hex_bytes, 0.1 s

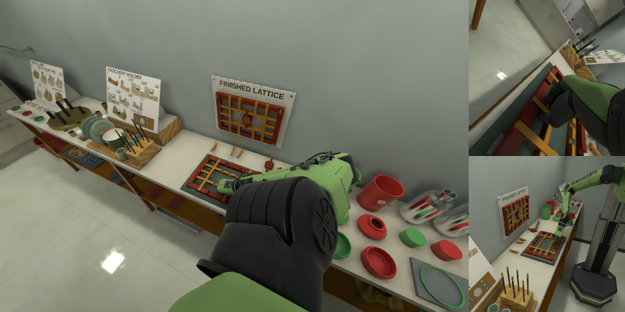R -36 740 421, 6 96 26, -94 -4 35, 7, tips 15 36 124, 23 59 125, 6 57 125, -10 37 63. Base. Head -65 48. Camera 778, 0 74 67, 100 0 0

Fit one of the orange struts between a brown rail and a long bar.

7F4802807800800800FFF800800800800800800800800800800800800800800800800800
